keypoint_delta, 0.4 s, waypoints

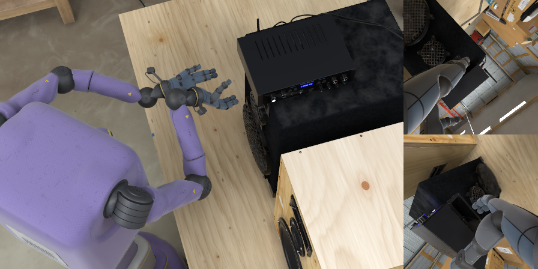R -11 1839 1063, 89 -13 45, 13 99 4, 83, tips 17 -22 98, 26 103 100, 7 103 100. L -123 1833 1156, 64 -74 20, -70 -67 -24, 27, tips 51 -88 63, 26 -131 84, 7 -131 84. Camera 3275, -5 90 44, 100 6 0

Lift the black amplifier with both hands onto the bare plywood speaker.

R560494528505510502498510499t500500500i500499500m500500500 L500500501503503500497497498t500500500i500500500m500500500
